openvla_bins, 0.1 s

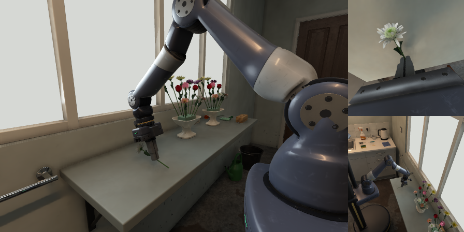R -72 153 627, 25 97 2, 60 -17 78, 3. Base. Camera 324, 0 -98 -21

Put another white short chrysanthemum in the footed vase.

135 118 132 138 125 139 11 128 128 128
